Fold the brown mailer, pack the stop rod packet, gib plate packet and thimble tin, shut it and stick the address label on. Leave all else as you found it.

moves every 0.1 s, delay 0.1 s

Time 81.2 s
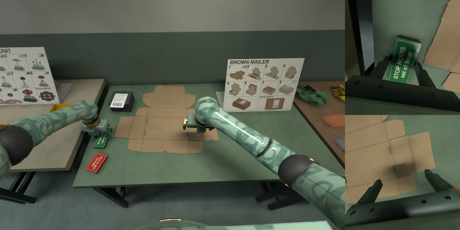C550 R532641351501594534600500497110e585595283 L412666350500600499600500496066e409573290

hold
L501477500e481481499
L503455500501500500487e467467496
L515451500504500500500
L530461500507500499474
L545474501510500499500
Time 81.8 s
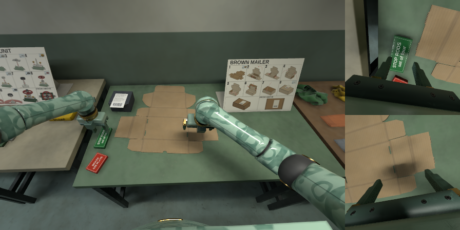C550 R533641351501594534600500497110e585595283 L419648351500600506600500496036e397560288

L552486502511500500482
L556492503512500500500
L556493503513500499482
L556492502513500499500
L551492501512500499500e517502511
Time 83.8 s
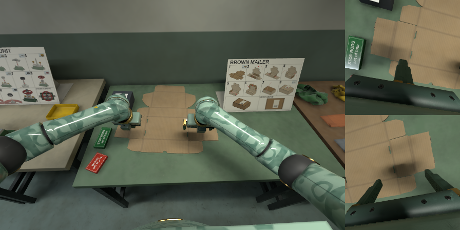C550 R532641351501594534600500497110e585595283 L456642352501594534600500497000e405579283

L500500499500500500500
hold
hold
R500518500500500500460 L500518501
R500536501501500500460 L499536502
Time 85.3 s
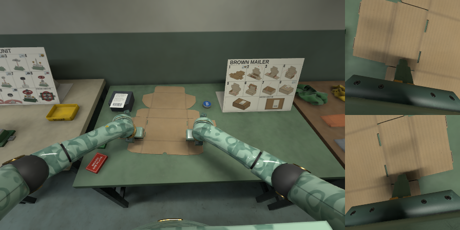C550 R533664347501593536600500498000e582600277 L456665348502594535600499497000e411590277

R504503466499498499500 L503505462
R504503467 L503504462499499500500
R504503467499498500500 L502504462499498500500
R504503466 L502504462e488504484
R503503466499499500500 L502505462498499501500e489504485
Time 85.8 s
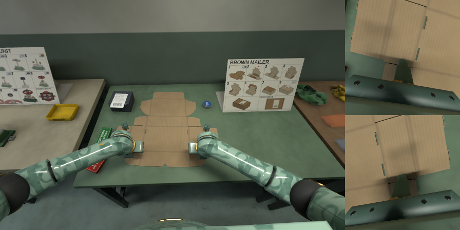C550 R535665331500593536600500501000e591602267 L457665330501593535600499500000e403593267

R504503467499498500500 L503505462498498501500e491505484
R504503468 L503505461
R503503467 L502505461498498500500
R504503466498499500500 L502505461
R503503468499498500500 L502505462
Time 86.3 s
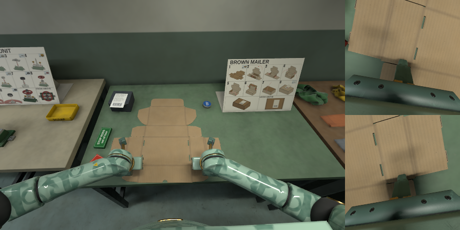C550 R537664314499593536600500503000e598603257 L459665311500594535600499502000e399595258

R502503479e508498491 L502505476498499501500
R501503490 L501505489
hold
L499505496
R499500500498500499540 L500502495499500500500
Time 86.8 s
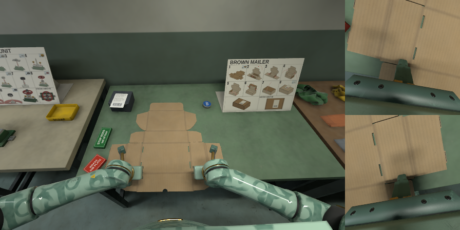C550 R537665309499593536600500504000e600603255 L460665306499594535600500503000e398596255

R494488505496500499540 L502491490500502500500
R486476513493500500540 L504480484502506499500
R475479521489501500531 L508483475505511499500
R465490526486501499540 L513494466507515499500e489497484
R461496528484501499521 L515500461509517499500e491499482
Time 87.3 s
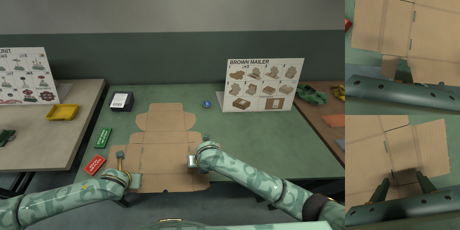C550 R527658317500598521600499503089e587605265 L463659295506591541599499488000e394594250

R462498528484501500511 L515502461509517499500e492499481
R470505530488501500500 L515509468508516498500
R478513531492500500500 L514518476507514498500
R490517520496500500500 L511527487505511499500
R497516508 L508530499503508499500
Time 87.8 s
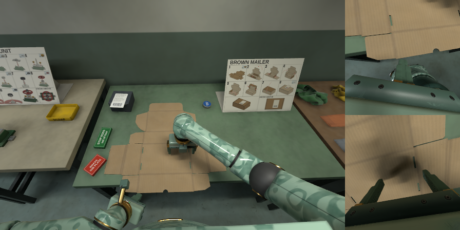C550 R513662332501600501600499502100e564600281 L471666281520585549593500462000e393596243

R501514501 L504524514
R502511500 L502512525e506500518
R501510500 L500496521
R501511499500500500500 L500482513
R501512498 L500473513
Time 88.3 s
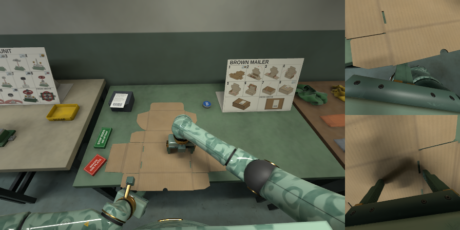C550 R513666333501600502600499502100e563600282 L472670288522584549591499459000e395596249

L501470517
L501470523
L502471527e496490518
L501476532499500500500
L501482533497499501500
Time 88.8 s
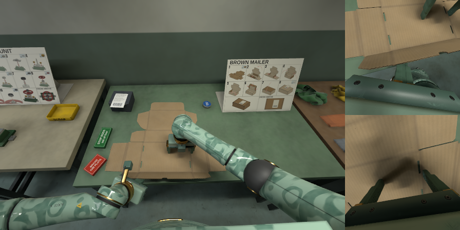C550 R513665333501600502600499501100e563600282 L471656298522585548591499459000e392591256

L501488534492495504500
R501512497 L501494533486491506500
L501501531483490506500e524497535
L501507529484491505500
L500510524490494503500
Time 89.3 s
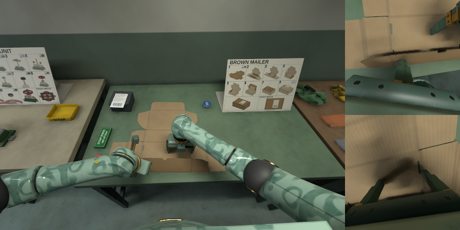C550 R513665333501600502600499500100e563600282 L471655313509595528596499472000e402589271

L500510517496497502500
L500506511499499501500
hold
hold
L500503506
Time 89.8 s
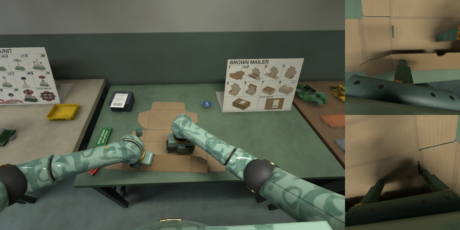C550 R513665334501600502600499500100e563600282 L472658317507597524597499475000e405589274

hold
L500503506
L500504507
L500503506
L500497500
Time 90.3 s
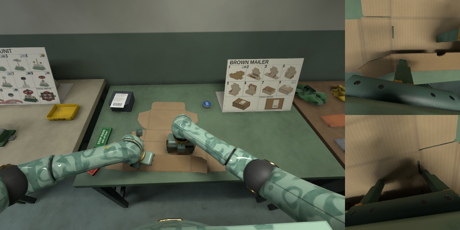C550 R513665334501600502600499500100e563600282 L472658317507597524597499475000e405590274

L500490492
L500484481
L500484471
L500491464
L497501462500498500500
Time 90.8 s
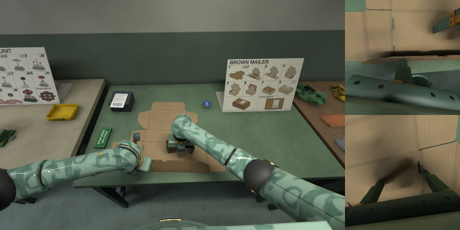C550 R513665333501600502600499500100e563600282 L472652305507597525597500475000e401590269

L486510463500492500500
L475518469500486500500
L469524484501483500500e483499477
L468524501501484500500
L472514518499490500500
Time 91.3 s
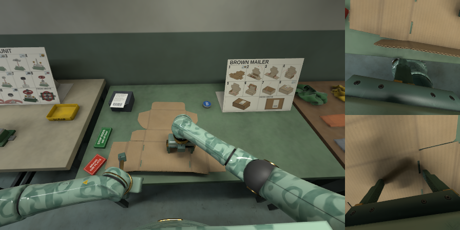C550 R513665333501600502600499500100e563600282 L459661293501596527600500498000e393591257

L479501528498497499500
L488494530497500499500
L497492529495500499500
L508491529495500498500
L517491527495500496500
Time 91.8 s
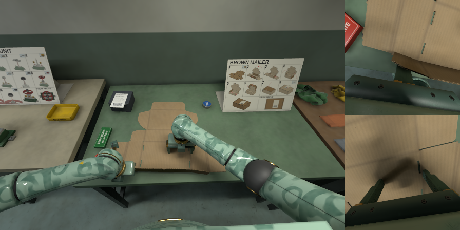C550 R513665333501600502600499500100e563600282 L454659308502598521600498501000e393586264

L526492521495500494500
L531493515496501493500
L532497505497501493500
L533500496498500493500
L529506485
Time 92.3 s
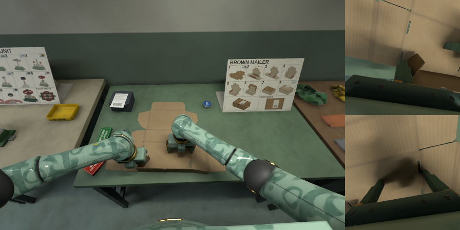C550 R513665333501600502600499500100e563600282 L469657313513598514599486501000e401589271

L522507480e510508499
L512505487
L502499498499500500500
L493488506497501500500
L485476509495501500500
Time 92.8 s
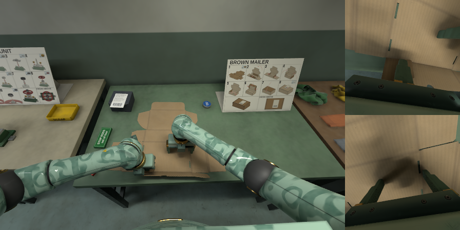C550 R513665333501600502600499501100e563600282 L474657309514598513599486501000e403590272

L479468506494501502500
L477467507493501504500
L480475522493501505500
L480485539494500506500
L476496544496500505500
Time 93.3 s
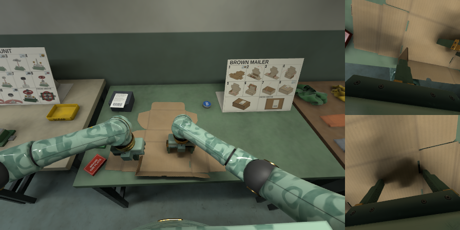C550 R513665333501600502600499501100e563600282 L463643318507600502600493501000e400579279

L470505540498500504500
L465512536499500503500
L465515535500500503500
L467520534
L473526533502500502500
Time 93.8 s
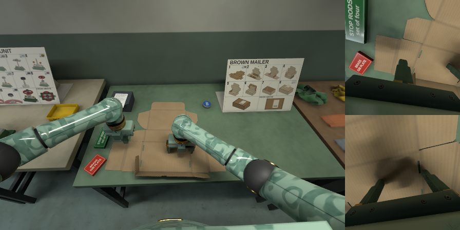C550 R513665333501600502600499501100e563600282 L446649338502600499600498501000e403578283

L482535532505500502500
L492538526505500501500
L497531515
L499521505502500500500
L500514501
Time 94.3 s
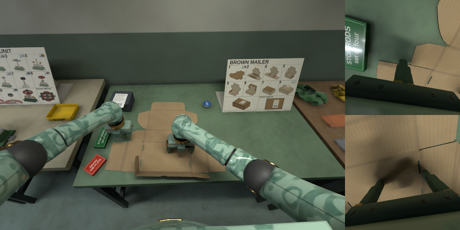C550 R513665333501600502600499501100e563600282 L441665349501600504600499501000e414583286

L500509500
hold
hold
L509502506500501500500
L516502510500502500500
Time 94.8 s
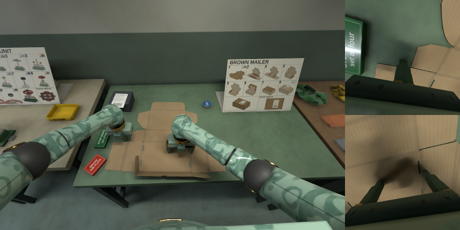C550 R513666334501600502600499500100e563600282 L442667349501600505600499500000e416584286

L516501509
L509500505
L505496503
L505491502
L507486502
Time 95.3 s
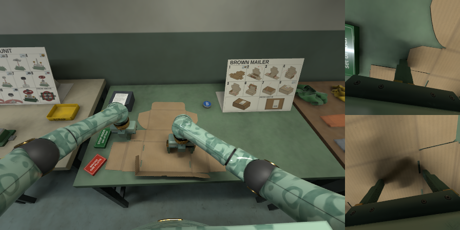C550 R513665333501600502600499500100e563600282 L445665351500600504600500499000e419583288

L508483502
L512480502501501498500
L516479502501501497500
L521480502500500495500
L525483502500500494500
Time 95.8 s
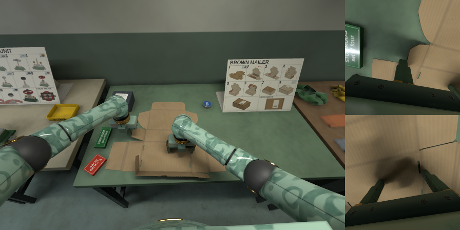C550 R513665334501600502600499500100e563600282 L450654351502600505600498499000e415580289

L530488501500500495500
L533494501500500496500
L532499501500500497500
L531503500500500497500
L529510500
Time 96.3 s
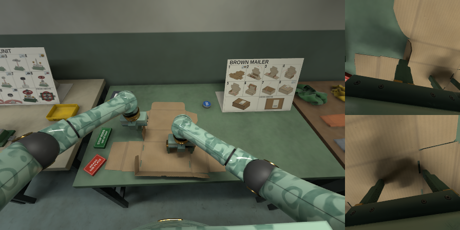C550 R513665333501600502600499500100e563600282 L466651351509599505600491498000e422581291

L525516500
L520521500
L515523500
L510522500
L505519501
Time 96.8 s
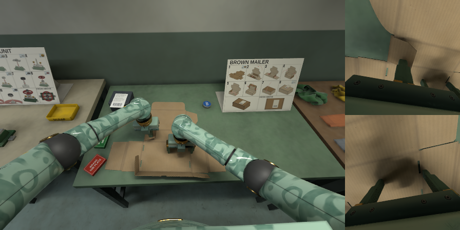C550 R513665333501600502600499500100e563600282 L476662351510599504600490499000e434584291

L502512501
hold
hold
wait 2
L500503501
hold
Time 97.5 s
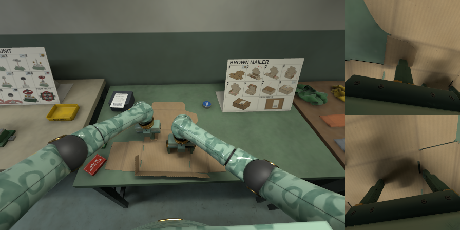C550 R513665333501600502600499500100e563600282 L477664351510599505600490498000e436584291

L496491501
R501508497499498500477 L491477501e476493502
R503488497499499500500 L483468502500500501500e469489503
R506465496500500500460 L478468501500500502500e471488502
R509449493502501500500 L478469500500500503500
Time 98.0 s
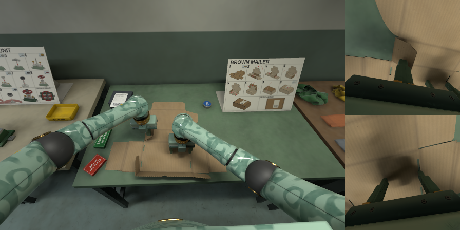C550 R514658332501600501600499500048e566600281 L470653350508600505600492498000e425580291

R513450485503501500460e524499497 L482472496500500504525
R519461474505500500500 L498481482498500505500
R524473462507500500484 L516493467495500504540
R524486452509500499500 L524509462496500503540
R520496447510500499500 L522524466497500502540
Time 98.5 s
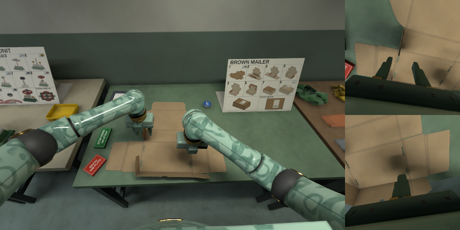C550 R523640316500599513600500500000e583603272 L471646340501600501600499499065e419580290

R515502446510500500500 L513538476498500501535
R513507449509500500500 L505544486
R510523460508501499500 L502535493
R506540473505501499500 L501522497
R504551490502500500500 L500513500
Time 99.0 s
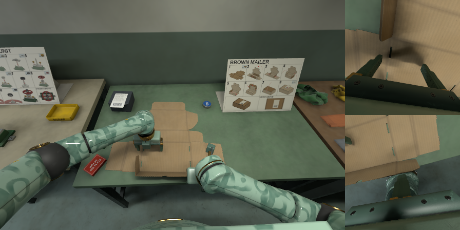C550 R529650294501596528600499499000e596605254 L475664333500600499600500499100e425587286

R505551504 L500510500
R511530517e508493511 L500509500
R516505526498500500500 L500509500
R514491530496500501500 L499510500
R506488529495500501500
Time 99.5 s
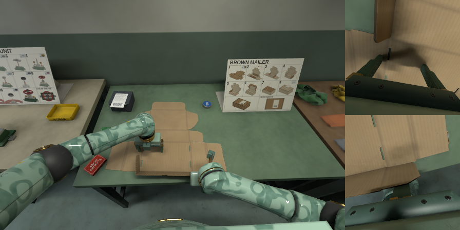C550 R535662303501597526600500499000e600602259 L475666333501600500600499499099e426588287

R495488528495500502500
R486488527496500504500
R476489522496499506500
R470491516496499507500
R467495507496500507500
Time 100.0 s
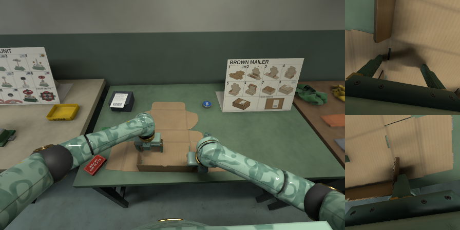C550 R527656315494598518600506500000e593601269 L475666333501600500600499498099e426588286

R465499498497500507500
R469506488499500504500
R475510482
R486508487500500501500
R496502496499500501500
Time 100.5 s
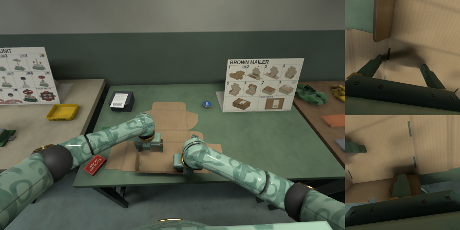C550 R513658309487598516599513500000e584605268 L475666333501600500600499498099e426588287

R506489503497500500500
R514477506496499500500e512490511
R520469502495499498500
R523468501493499496500
R520476518493499495500
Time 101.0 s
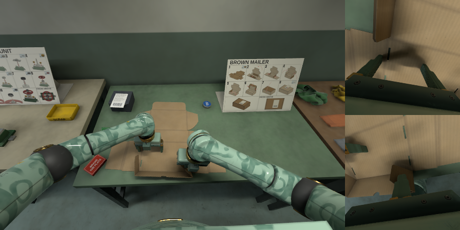C550 R520647310489599508599511500000e590601272 L475666333501600500600499498099e426588286

R517485539494500495500
R520495547495500495500
R527502546497500496500
R534509541499500497500
R537514538500500497500
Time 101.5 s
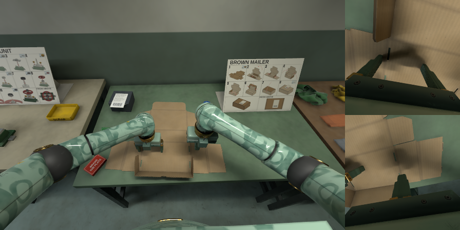C550 R533644331497600501600503500000e589593283 L475666333501600500600499498099e426588286

R536520537501500497500
R532524536502500497500
R522533534504500498500
R511539531505500499500
R505534519
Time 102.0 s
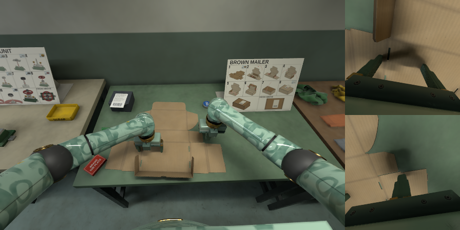C550 R547659349500600504600500499000e585592287 L475666333501600500600499498099e426588286

R501523507
R500515501502500500500
R500510501
R500505501
hold
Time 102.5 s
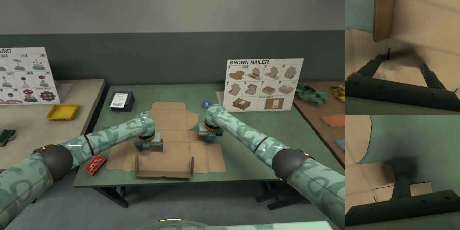C550 R548666351501600506600499500000e582593287 L475666333501600500600499498099e426588287

hold
R494503500
R488502500500501500500
R486501500
R490500500
R493496500
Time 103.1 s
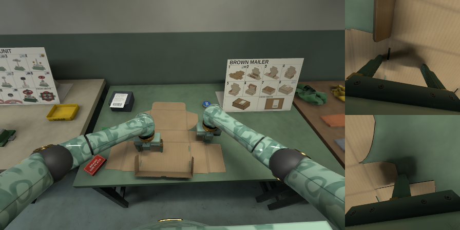C550 R545666350502600506600498498000e580593287 L475666333501600500600499498099e426588286

R492491500
R491486500
R489484500
R487481501500500503500
R483479501500500504500
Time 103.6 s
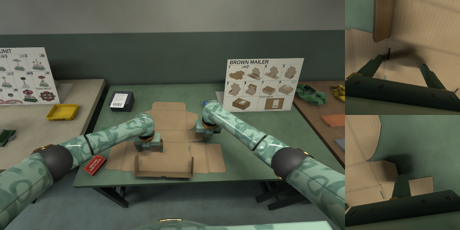C550 R543658350502600506600499498000e581592288 L475666333501600500600499498099e426588286

R478480501500499505500
R474483501500499505500
R470488501500500505500
R469493501500500504500
R468499501500500503500
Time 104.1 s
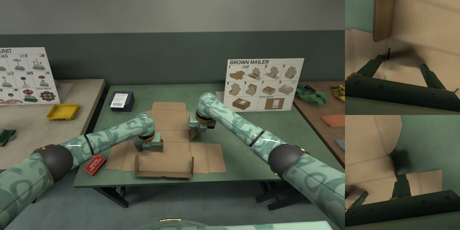C550 R530650350494600507600506499000e577592290 L475666333501600500600499498099e426588286

R469504502500500503500
R471510502
R475515502
R480520501
R485523501
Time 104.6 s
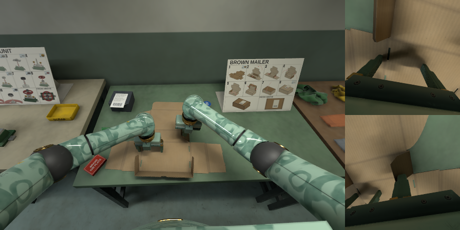C550 R516656351492599507600508499000e565592291 L475666333501600500600499498099e426588286

R491523501
R495520501
R497514501
R500506501
R504491501
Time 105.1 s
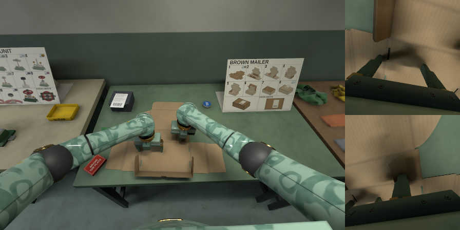C550 R513664351492599507600509499000e560592291 L475666333501600500600499498099e426588287

R509477501
R516469501500500499500
R522468502498500497530 L500508499500499500489
R523467510488500495500 L499498499
R519469517481499493527 L499486499500500500476
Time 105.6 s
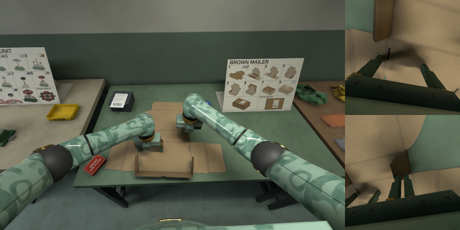C550 R522649352496600501600504498030e567589294 L475666333501600500600499499088e425588286

R510488513485499495500 L499474501
R503513503 L499470500500500500488
R501529498 L499471499
R500531500500500500464 L499471500499501500489
R500520501 L497473503498501500500
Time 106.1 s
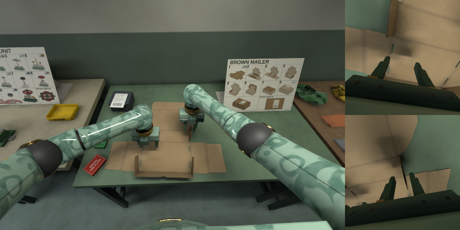C550 R524655355500599486600500498028e554580299 L475651333501600500600499498052e420583288

R500507501502500500500 L496475506496500500500
R500500498507500500500 L495483507494500501500
R501498495513500500500 L495490509493500501500
R501497493516500500500e540525481 L494494511492500500500
R501497492519500499500e538521479 L492495513491500500500
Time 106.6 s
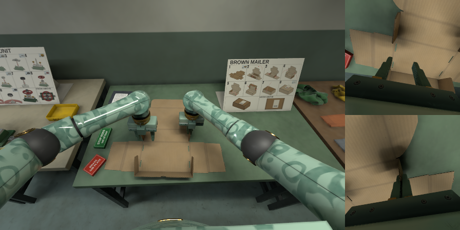C550 R525655354500600502600500499002e565588294 L472643337501599489600499498052e422578292

R500496490523500499500 L490495517489500500500
R500496488526500500500 L488495519487500501500
R500497487525500500500 L489495519487500501500
R500497488524500500500 L491497515489500500500
R500498488526500499500 L494509504493500500500
